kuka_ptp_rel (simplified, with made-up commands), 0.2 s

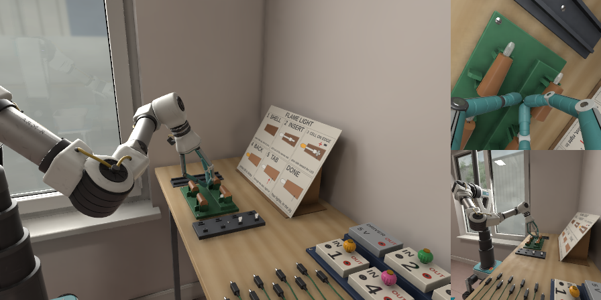R joints 49 22 -66 106 30 -94 65, 625 -19 53, 41 2 -91, 91 3 41, 3, tips 0 -13 200, 4 1 197, -6 1 198. Torso joints 363. Base. Camera 347 -911 492, 34 88 -33, 94 -35 0

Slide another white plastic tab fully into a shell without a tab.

PTP_REL {A1 0.05, A2 -0.37, A3 -0.19, A4 -0.49, A5 -0.72, A6 -0.17, A7 0.65}
GRIP(0.0)
